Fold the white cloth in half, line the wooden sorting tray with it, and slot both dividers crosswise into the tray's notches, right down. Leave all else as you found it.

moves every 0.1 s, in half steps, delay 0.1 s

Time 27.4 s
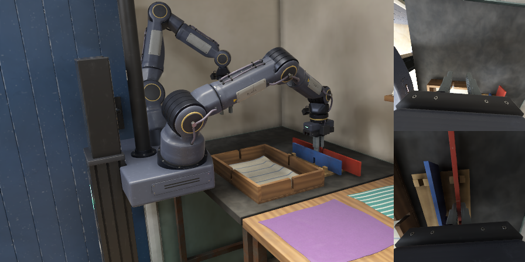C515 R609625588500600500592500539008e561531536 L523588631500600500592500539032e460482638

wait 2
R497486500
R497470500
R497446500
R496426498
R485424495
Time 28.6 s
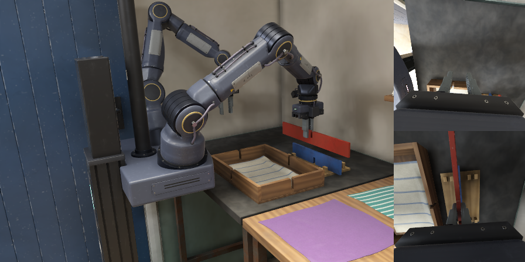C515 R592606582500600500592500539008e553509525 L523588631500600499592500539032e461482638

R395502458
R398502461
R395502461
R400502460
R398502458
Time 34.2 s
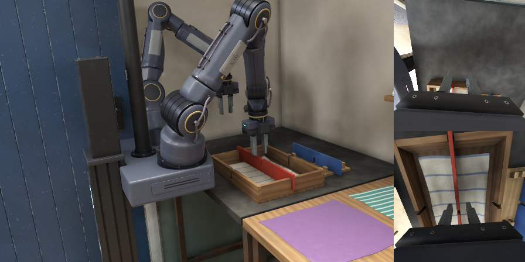C515 R550610564501600500592499539032e537491515 L523588631500600500592500539032e461482638

R584480502
R599494502
R608498502
R608498502500500500500
R609498501
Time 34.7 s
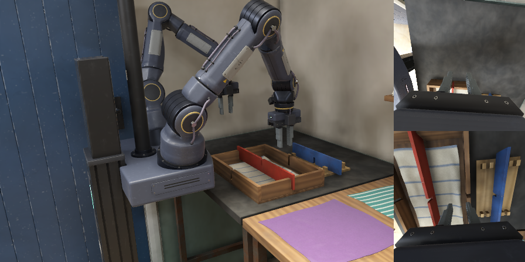C515 R577607565500600500592500539032e546498513 L523588631500600500592500539032e461482638

R606498501
R608498502
R595498503
R572498501
R544498499
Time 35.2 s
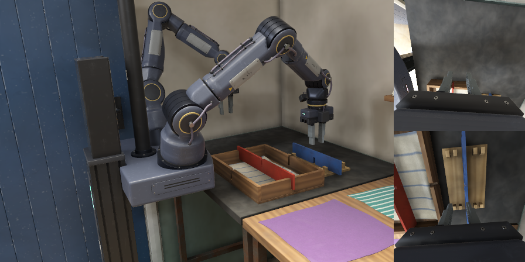C515 R603607566500600500592500539032e555510516 L523588631500600500592500539032e461482638

R521498500
R506498500500500500500
hold
R497498500
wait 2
R497508500
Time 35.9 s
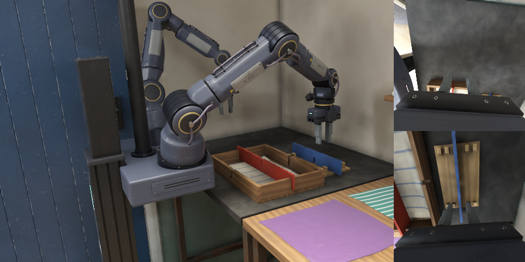C515 R606607566500600500592500539032e556512516 L523588631500600500592500539032e461482638

R497522500
R497544500
R499558498
R499562498500500497500
R497556500
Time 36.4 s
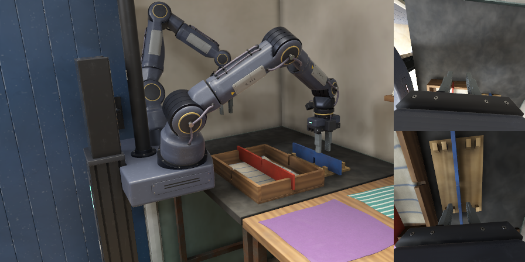C515 R606619566500600500592500539032e560518518 L523588631500600500592500539032e461482638

R497540500
R499524498
R499510498
R499502498
hold
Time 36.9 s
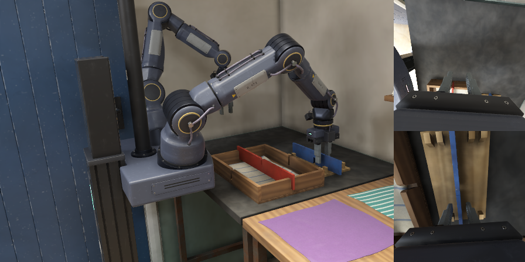C515 R606625566501600500592499539032e561521520 L523588631500600500592500539032e461482638

hold
R499498498500500500469
hold
hold
hold
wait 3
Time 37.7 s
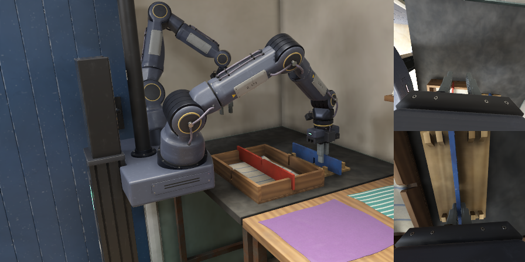C515 R606625566501600500592499539008e561521519 L523588631500600500592500539032e461482638

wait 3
R498486501
R498472501
R498448501
R497430500
R496420498500502500500
R490424498500506500500
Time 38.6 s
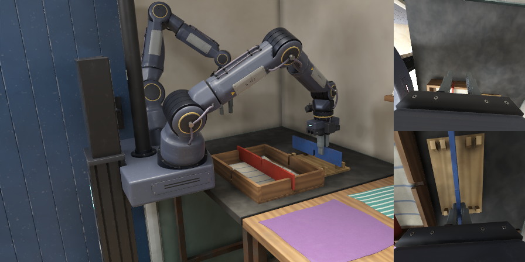C515 R606613566501600500592499539008e557513517 L523588631500600500592500539032e461482638

R478442495500514500500
R465466493500522503500
R454484492501530502500
R447494490500536500500
R443500489500538500500
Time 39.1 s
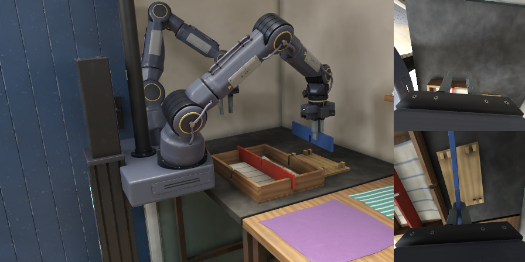C515 R598603565501600500598499520008e550503515 L523588631500600500592500539032e461482638

R443498489500536500500
R444498487498536501500
R444498490500536503500
R444500490501538502500
R444500490500536500500
